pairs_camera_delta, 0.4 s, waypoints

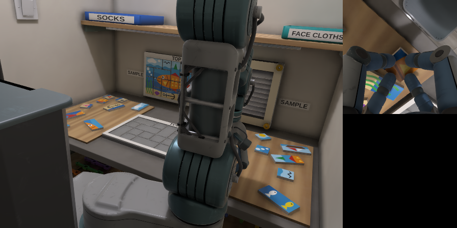R 139 157 708, -6 92 38, -85 -25 47, 28, tips 0 -23 155, 24 0 155, 0 24 155, -22 0 155. Base. Camera 455, 6 -93 -37

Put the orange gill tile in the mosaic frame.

position x=-66 y=-38 z=+68 rotation rx=-1.9 ry=+24.0 rz=+9.8 grip=-15 thumb thumb_x=+0 thumb_y=+9 thumb_z=-4 index index_x=-16 index_y=+0 index_z=-8 middle middle_x=+0 middle_y=-15 middle_z=-7 ring ring_x=+17 ring_y=+0 ring_z=-9 | base forward=+0 left=+0 turn_left=+0.0
